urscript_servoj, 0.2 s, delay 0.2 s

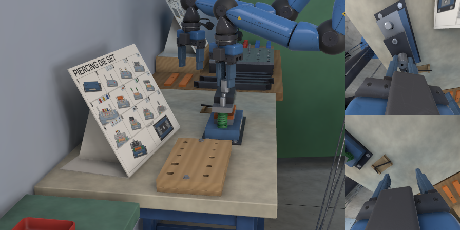R joints 3 28 75 0 -103 -54, 600 -240 157, 0 0 -100, 78 -62 0, 70. L joints -24 17 91 3 -108 75, 488 24 151, -3 -4 -100, 77 -64 0, 26. Torso joints 835. Base. Camera 575 1604 513, 5 -96 -28, -100 -5 -1
servoj([0.0494, 0.4879, 1.3057, 0.0037, -1.7930, -0.9487]) # right
rq_move(65) # right
servoj([-0.4185, 0.2919, 1.5903, 0.0461, -1.8909, 1.3082]) # left
rq_move(183) # left
set_torso([0.835])
set_base([0.000, 0.000, 0.0000])

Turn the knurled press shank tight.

servoj([0.0497, 0.4904, 1.3002, 0.0039, -1.7909, -0.9489]) # right
servoj([-0.4280, 0.3132, 1.5576, 0.0213, -1.9105, 0.3468]) # left
rq_move(255) # left
set_base([0.000, 0.000, -0.0004])
